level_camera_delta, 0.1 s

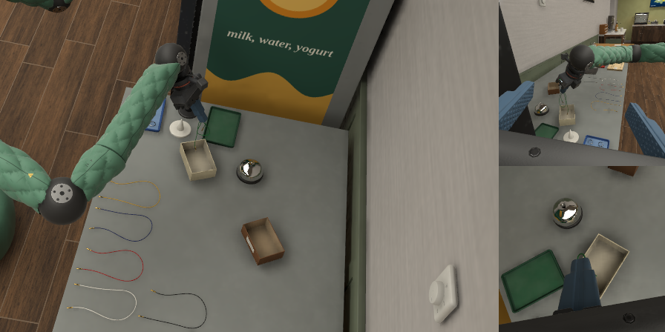R 124 1539 1323, 52 82 -26, -44 0 -90, 0. L -61 1331 1696, 23 8 -97, -94 27 -20, 110. Camera 1726, 13 79 60, 99 -17 0

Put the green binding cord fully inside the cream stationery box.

R499537496501501500502 L500500500500500500500
